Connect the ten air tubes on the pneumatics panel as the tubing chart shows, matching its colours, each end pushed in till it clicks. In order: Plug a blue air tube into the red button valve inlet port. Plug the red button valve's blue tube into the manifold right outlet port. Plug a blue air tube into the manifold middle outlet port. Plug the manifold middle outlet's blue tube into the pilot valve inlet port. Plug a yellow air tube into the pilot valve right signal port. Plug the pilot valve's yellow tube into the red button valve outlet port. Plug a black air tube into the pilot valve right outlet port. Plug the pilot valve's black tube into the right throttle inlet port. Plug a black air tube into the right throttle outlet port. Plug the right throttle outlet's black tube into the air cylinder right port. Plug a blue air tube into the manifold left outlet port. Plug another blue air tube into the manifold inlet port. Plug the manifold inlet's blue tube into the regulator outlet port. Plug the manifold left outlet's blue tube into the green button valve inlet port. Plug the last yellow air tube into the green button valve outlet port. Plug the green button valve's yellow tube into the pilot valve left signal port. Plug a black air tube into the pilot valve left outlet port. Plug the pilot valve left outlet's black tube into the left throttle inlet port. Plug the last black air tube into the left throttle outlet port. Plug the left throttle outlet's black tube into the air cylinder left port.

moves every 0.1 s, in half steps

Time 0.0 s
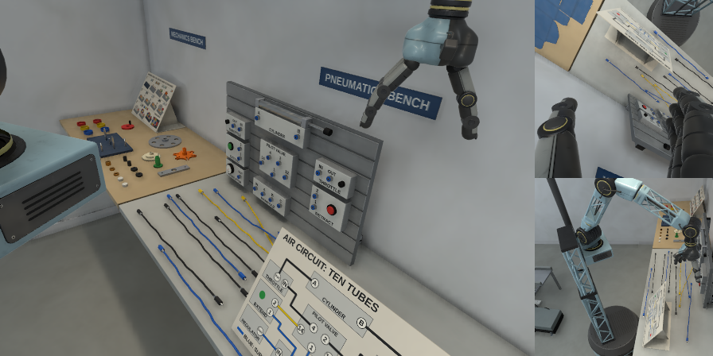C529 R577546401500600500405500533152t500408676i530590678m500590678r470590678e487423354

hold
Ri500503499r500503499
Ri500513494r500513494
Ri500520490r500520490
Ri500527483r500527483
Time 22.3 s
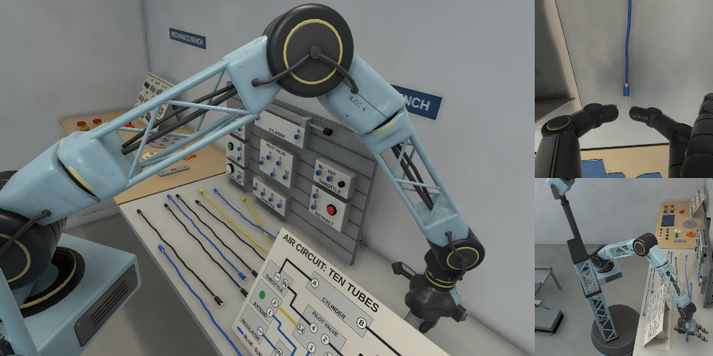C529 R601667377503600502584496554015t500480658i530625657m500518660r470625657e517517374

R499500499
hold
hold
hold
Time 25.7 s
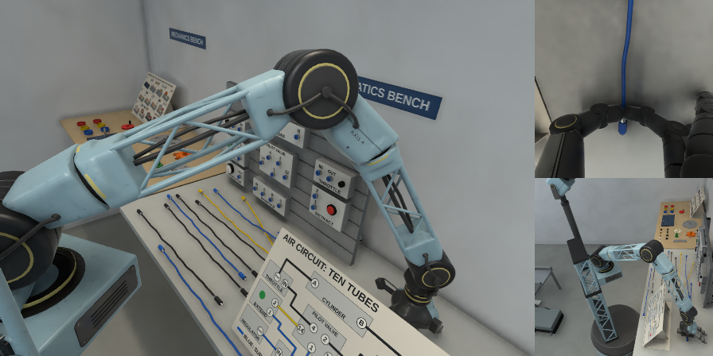C529 R598688385503600502582496557000t500488659i530617664m500509660r470615664e522530381

R500472500i500492506m500473481r500492505
R500466500t500518487i500492505r500492505
R500476500i500492505m500473480r500492505
R500492500r500492505
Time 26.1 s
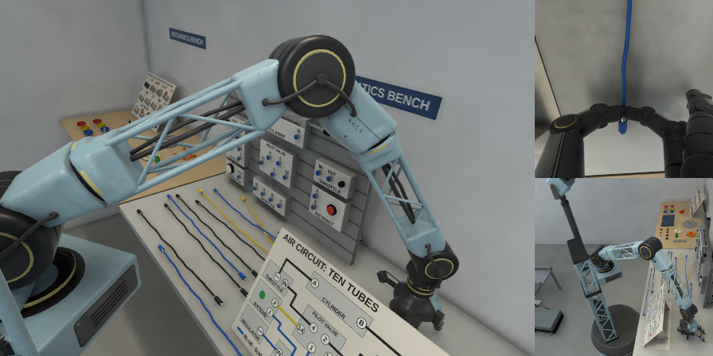C529 R598682385504600502582496557000t500488659i530606671m500509661r470606671e520526381

Ri500494503r500492504
Rr500493503
Ri500496502r500495502
Ri500496502r500497502
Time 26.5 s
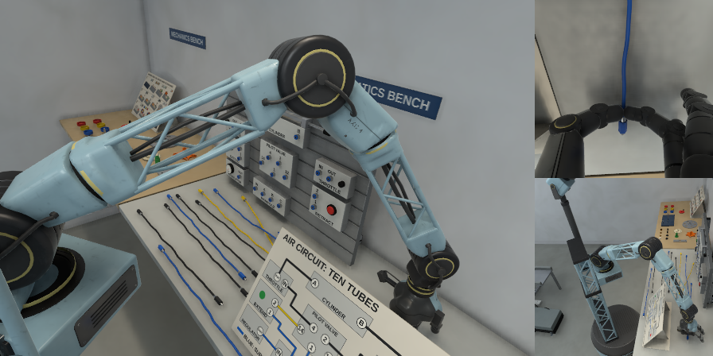C529 R598682385503600502582496557000t500488659i530600674m500509661r470597675e520526381

Ri500496502r500498501
hold
Ri500497501
hold
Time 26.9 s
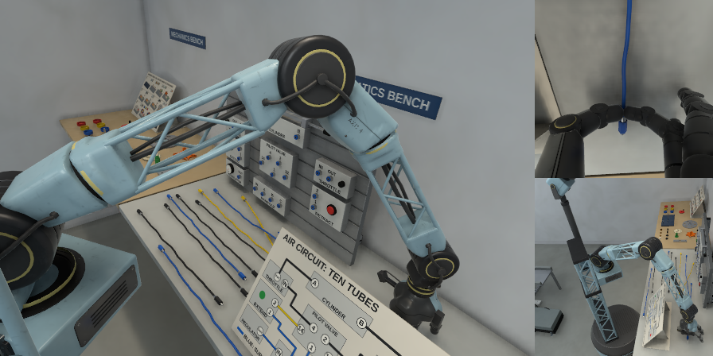C529 R598682385503600502582496557000t500488659i530597676m500509661r470595676e520526381

R499496499
R496474502500498500500
R489448506500494500500
R473418518500484497500
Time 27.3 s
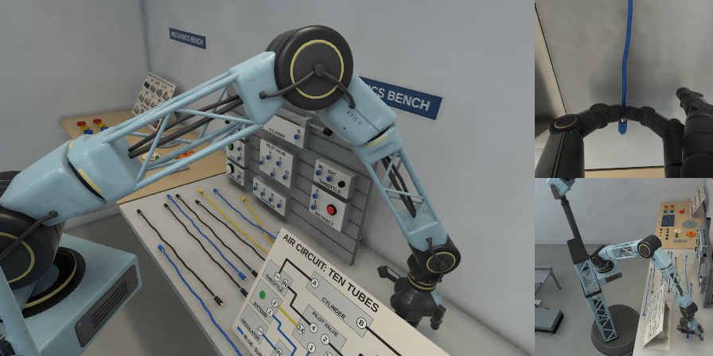C529 R597677385503600502581496558000t500488659i530595676m500509661r470595676e518522381

R453398531500474494500
R438392538500466494500
R430398544500462494500
R429402546500460494500
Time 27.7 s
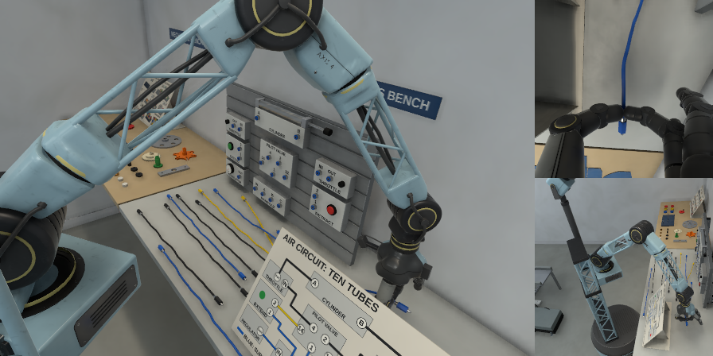C529 R587657392508600503568492573000t500488659i530595676m500509661r470595676e503500380

R426404546501460496500
R426402546503460494500
R426404546503458494500
R424404547504458496500
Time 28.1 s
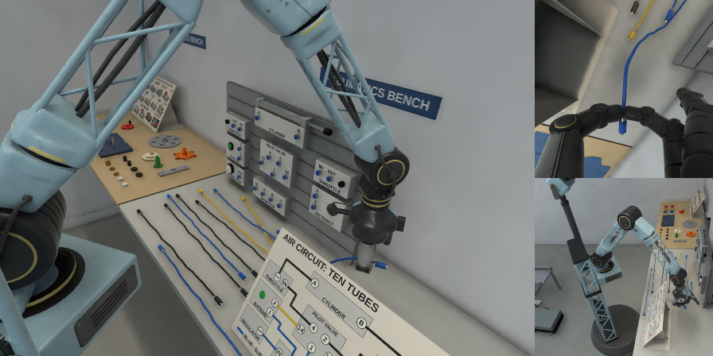C529 R569633403513599508538488592000t500488659i530595676m500509661r470595676e484481375

R426404549504460496500
R424404547504462496500
R422408548504464498500
R413418548504468498500
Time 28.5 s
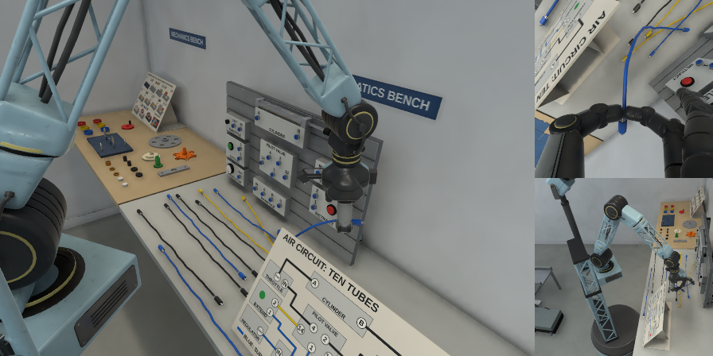C529 R552613413514598515510484598000t500488659i530595676m500509661r470595676e464468368

R405432548504474498500
R393446552503480500500
R388458552501488501500
R385472552
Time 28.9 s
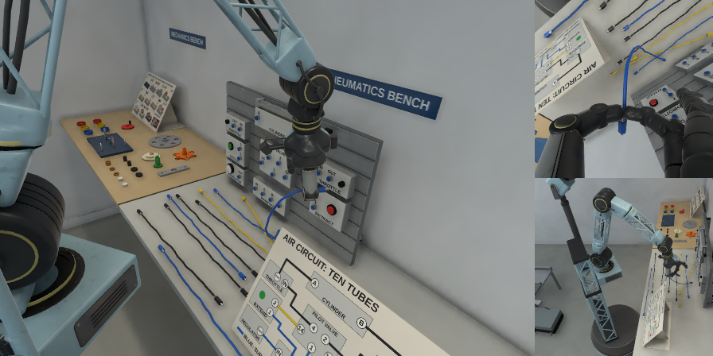C529 R533601423513597518495482598000t500488659i530595676m500509661r470595676e445460363

R382482549
R379486550
R379486550
R381486548500502503500
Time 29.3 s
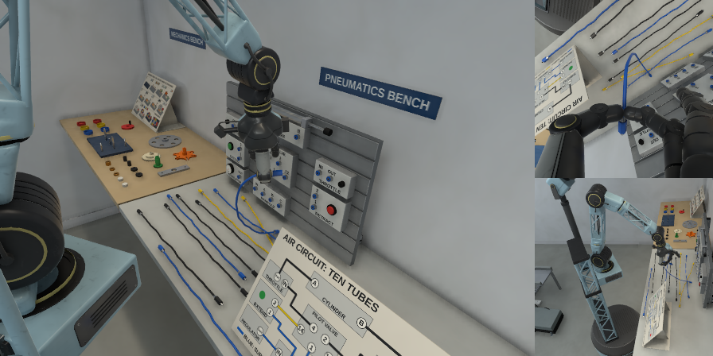C529 R504597435513597518494482598000t500488659i530595676m500509661r470595676e429457360

R382486549
R383490551
R385498555
R405524565501492501500
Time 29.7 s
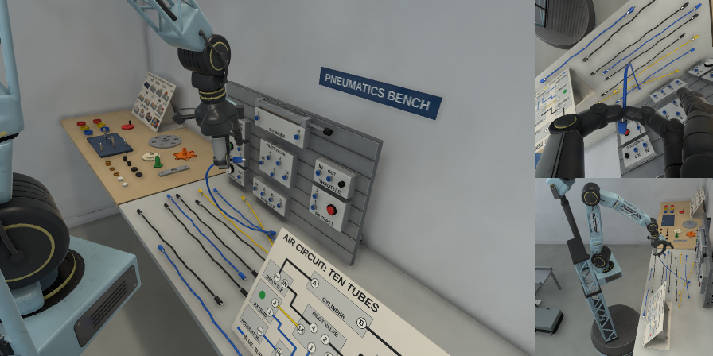C529 R478595446513597518496482598000t500488659i530595676m500509661r470595676e420456358

R436556574503484500500
R482580570503480500500
R518590560506476500500
R538594551506476500500e582534591
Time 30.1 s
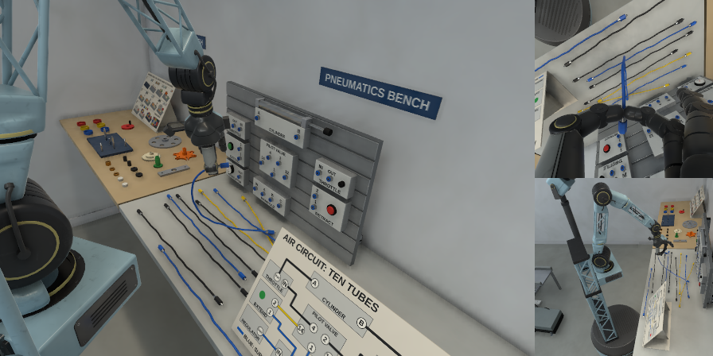C529 R471610461511597521482481596000t500488659i530595676m500509661r470595676e432459373

R546594547507476498500e581540590
R549594547507476498500
R552592544506478497500
R553592543506478497500
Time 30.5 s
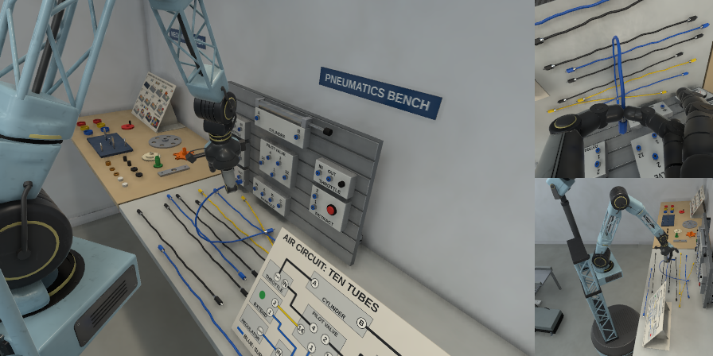C529 R481630471508596526465478591000t500488659i530595676m500509661r470595676e451469391

R550592546507476498500
R552594547507476498500
R554594544507478498500
R552594544507478498500t500518487
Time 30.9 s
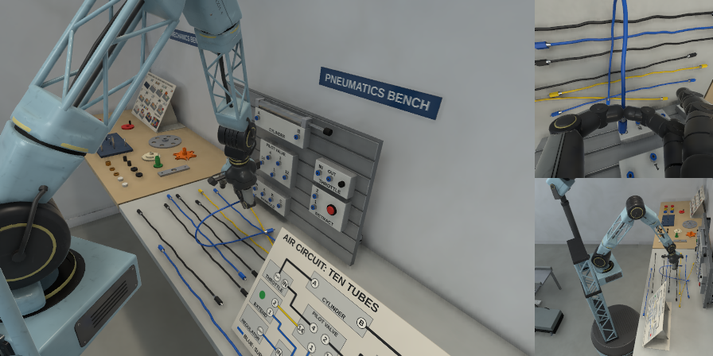C529 R491650482504595530450476583000t500488659i530595676m500509661r470595676e472485404

R553592546507478498500
R558592550507478498500
R556584546506482500500
R543560533503490500500
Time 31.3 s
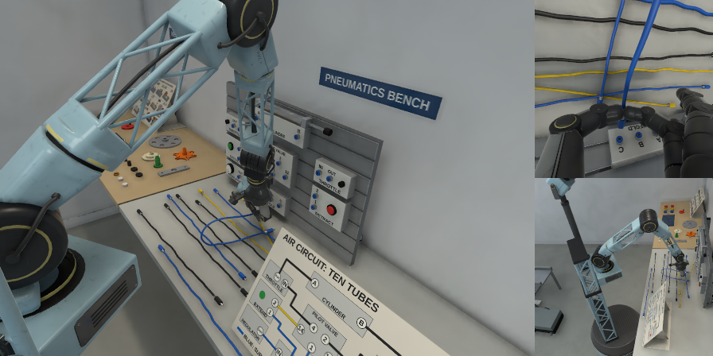C529 R501667491499594533438473574000t500488659i530595676m500509661r470595676e491506410

R531534520504496498500
R517514511
R510506504501500499500
R504502501
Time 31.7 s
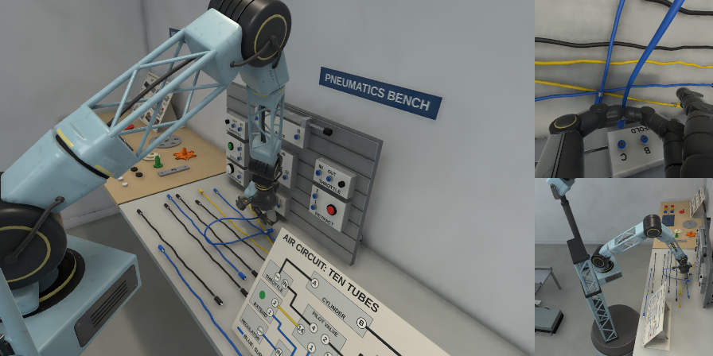C529 R506674495498594535436472571000t500488659i530595676m500509661r470595676e495512411

hold
hold
hold
hold
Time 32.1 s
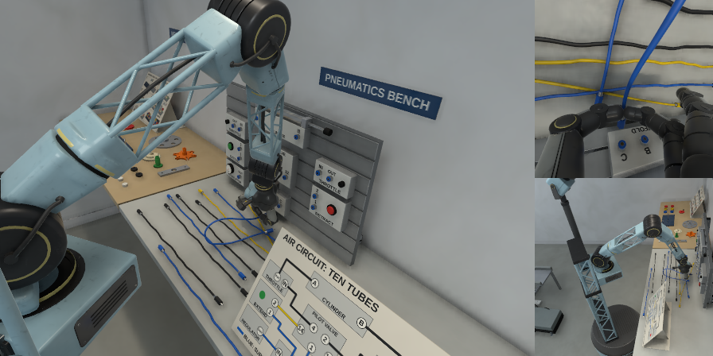C529 R507674495499594535436473571000t500488659i530595676m500509661r470595676e495512411

hold
hold
R488500486497492500500
R481502477493480499500
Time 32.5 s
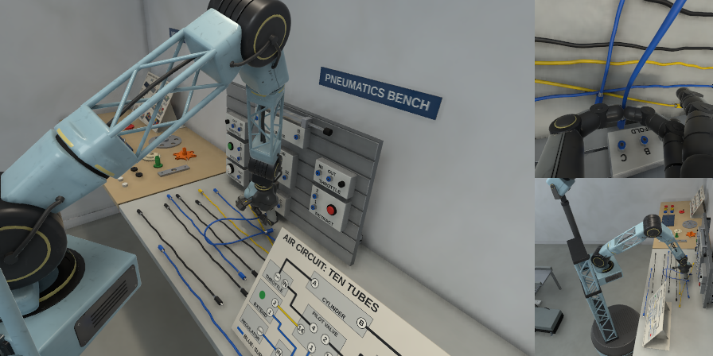C529 R506674494498594534434473570000t500488659i530595676m500509661r470595676e496511411

R501508487487460496500
R524518500480442495500
R513532485476434494500
R487538464475434488500
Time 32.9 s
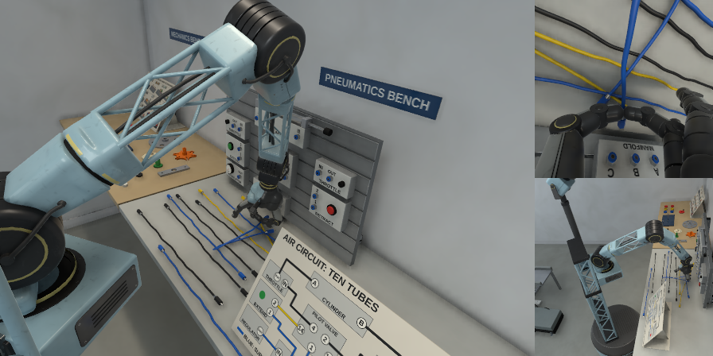C529 R507678491491598519411484542000t500488659i530595676m500509660r470595676e503519409

R477524469479434484500
R485512487482438487500
R496520496488460492500
R499532499496484496500
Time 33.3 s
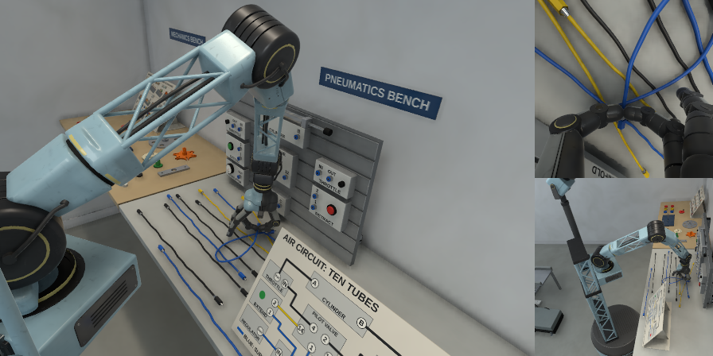C529 R504682486495600504400495505000t500488659i530595676m500508660r470595676e500522415

R497526500m500473481
R499512499
hold
R500506500499500499500
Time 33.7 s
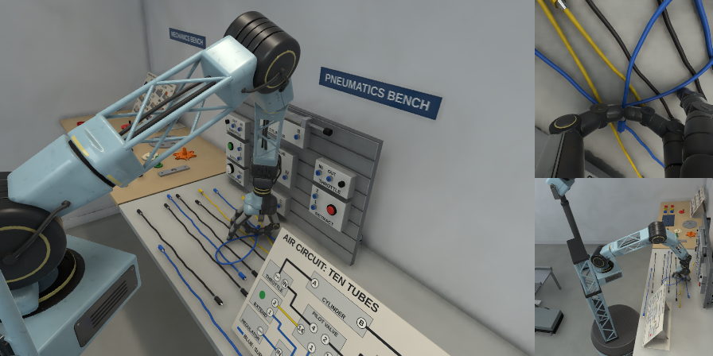C529 R504686486495600504400495501000t500488659i530595676m500508660r470596676e501524416

hold
hold
hold
hold
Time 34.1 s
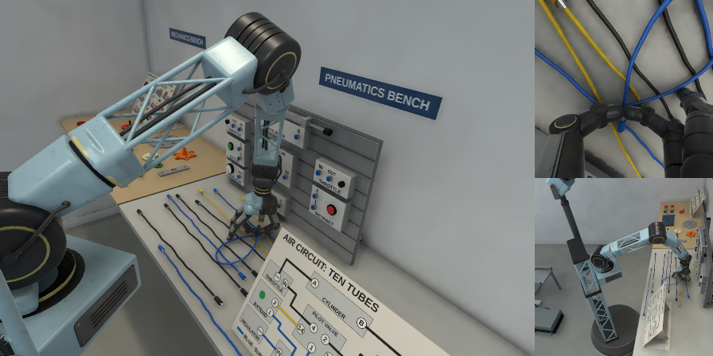C529 R504686486495600504400495501000t500488659i530595676m500508660r470596676e502525415

hold
R500500500500500500500
hold
hold
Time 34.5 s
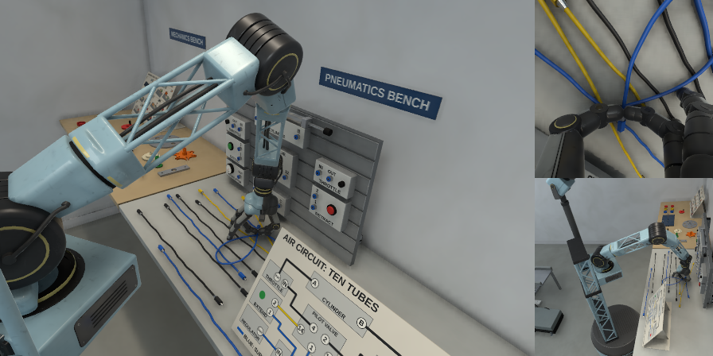C529 R504686486494600504400494501000t500488659i530595676m500508660r470596676e502525415

hold
hold
R500500500500500500500
hold
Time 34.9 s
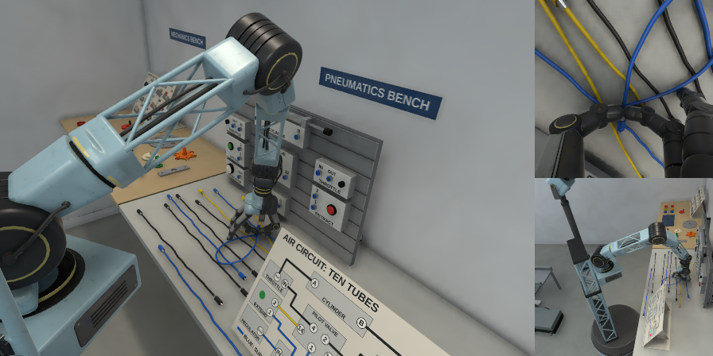C529 R504686486494600504400494501000t500488659i530595676m500508660r470596676e502525415

hold
hold
R500500500
hold
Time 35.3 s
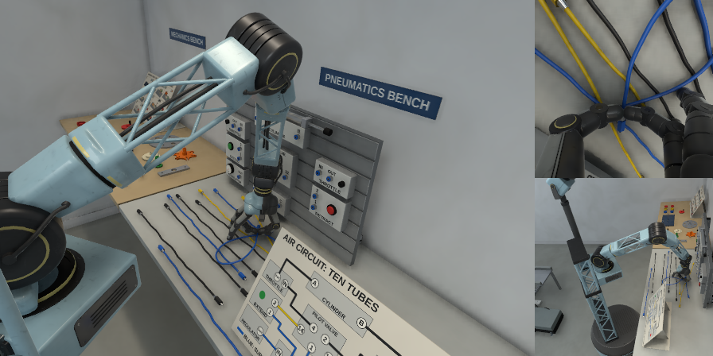C529 R504685486494600504400494501000t500488659i530595676m500508660r470596676e502525415

hold
hold
hold
Rt500515489i500505498m500478484r500504498
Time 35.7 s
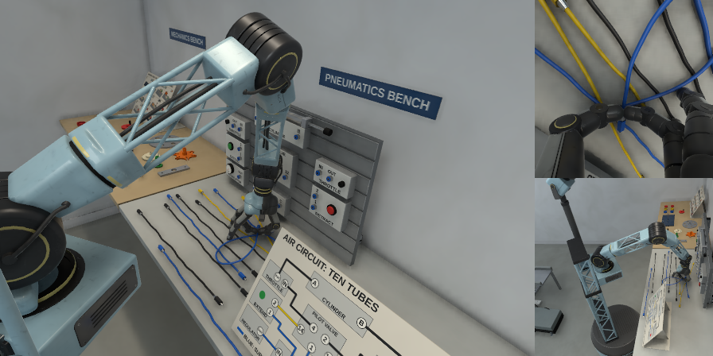C529 R504685486494600504400494501000t500488659i530595676m500508660r470596676e502525415

Rt500505494i500516491m500492493r500515492
Rt500495498i500521487m500506499r500522487
Rt500493499i500520487m500509500r500520487
Rt500492500i500516488m500510501r500515489
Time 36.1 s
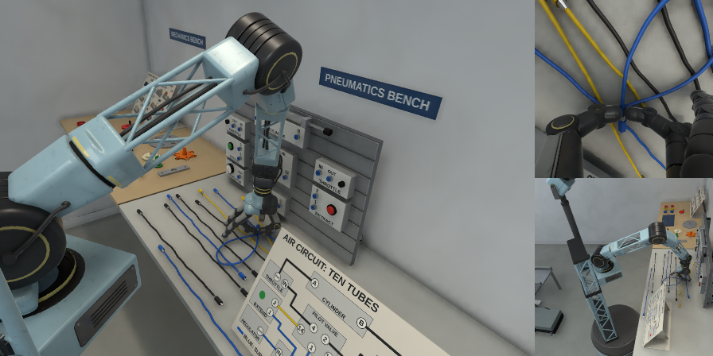C529 R504686486494600504400494501005t500484657i530615665m500513659r470616664e502525415

Rt500493500m500506501r500509493
Rt500495500i500505496m500502500
Rm500499500
Rt500498501m500499500
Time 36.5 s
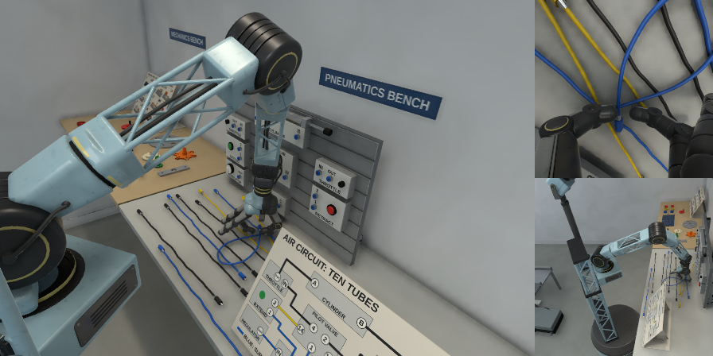C529 R504686486494600504400494501017t500479657i530625657m500519660r470624657e502525415

hold
hold
Rt500500501
R500494500t500501501
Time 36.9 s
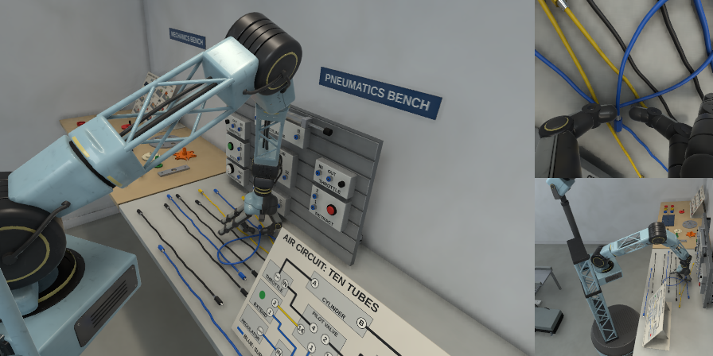C529 R504686486494600504400494501017t500478658i530625657m500518660r470624658e502525415

R499478501498500496500
R497458506t500501501
R494434522497500497500t500502500
R499424531
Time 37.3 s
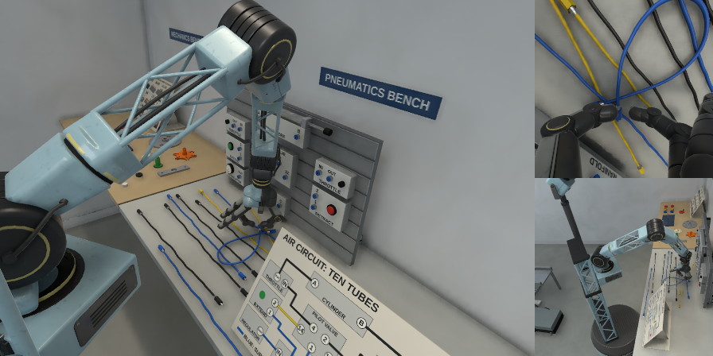C529 R504677488497600503400497501016t500479659i530625657m500518660r470624658e498518414

R497442530496502499500
R498468523494502497500
R499488513
R500496506
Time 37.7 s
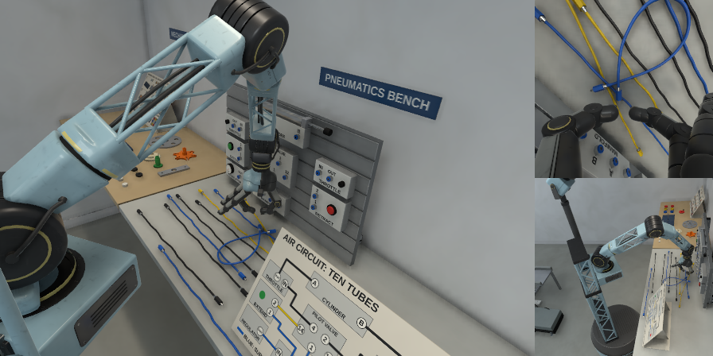C529 R503668493498600500400498502015t500480658i530625657m500518660r470624658e495515415

R500498500499500499500
hold
hold
hold
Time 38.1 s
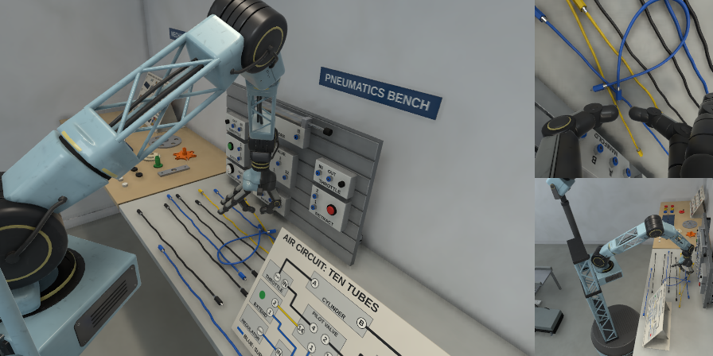C529 R503668493499600499400499502015t500480658i530625657m500518660r470624658e494515416

R504518493501498501500
R505538486501496501500m500499500
R509556478500494503500
R510562474500494503500
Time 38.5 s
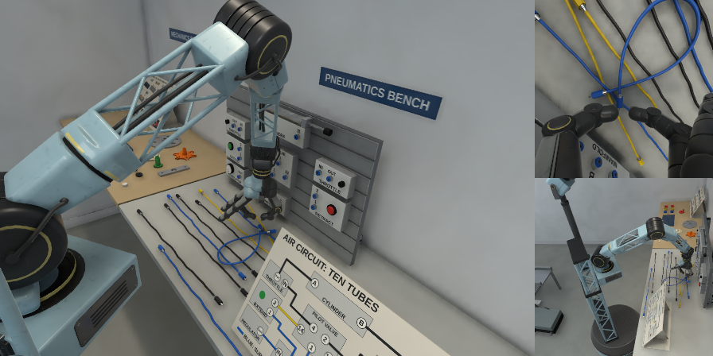C529 R504675491497600499400497499014t500480658i530625657m500517660r470624658e497519416

R509560478501494501500
R506550484501496501500
R502532491
R500516497
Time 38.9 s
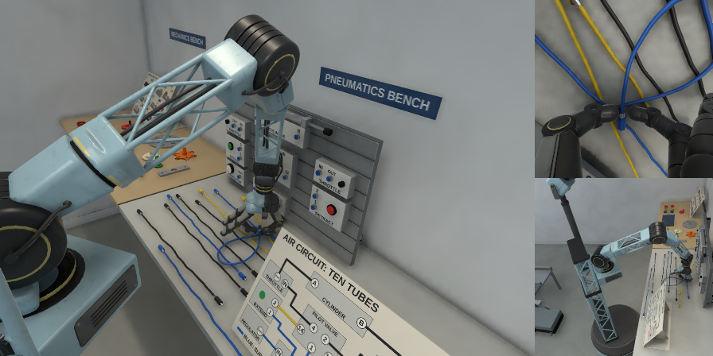C529 R506686487496600500400496496013t500481658i530625657m500517660r470624658e501526417

hold
hold
R500504500
hold
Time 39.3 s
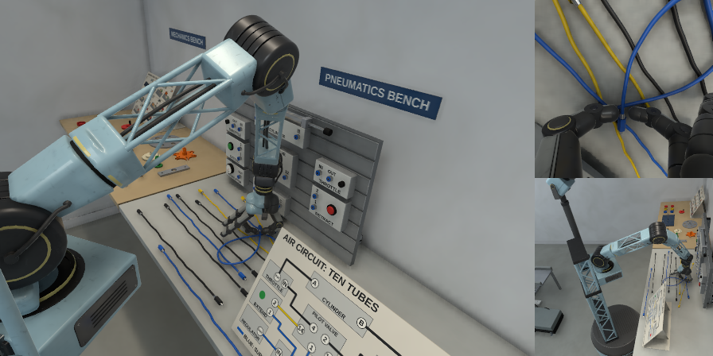C529 R506686487497600500400497496013t500481657i530625657m500517660r470624658e501526417

Rt500500501
hold
R499504499
hold
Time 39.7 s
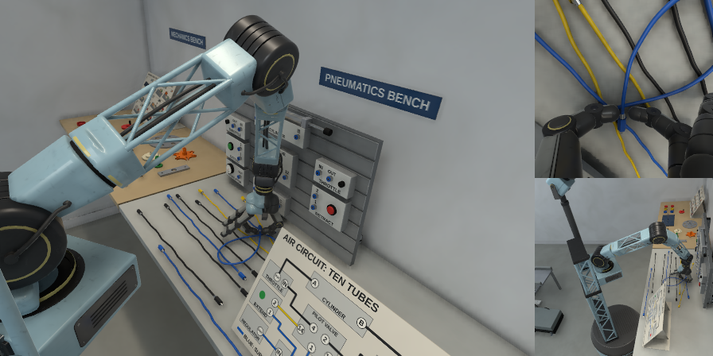C529 R506686487497600500400497496012t500481657i530625657m500517660r470624658e501526417

R499506499t500501501m500499500
Rt500504500m500495500
R499504499
Rt500499500m500495500
